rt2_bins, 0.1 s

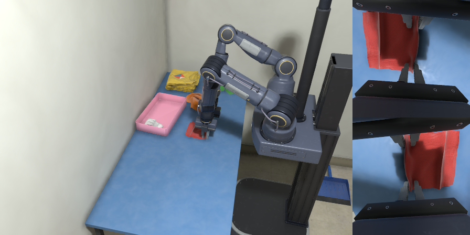R 419 -89 15, 4 8 -100, 100 -1 3, 15. L 421 18 14, 3 -7 -100, -100 2 -4, 14. Base. Camera 178 1335 1159, 24 -76 -60, -96 -27 -3

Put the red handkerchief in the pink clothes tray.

0 128 128 128 128 128 126 237 129 128 128 128 128 128 239 128 128 128
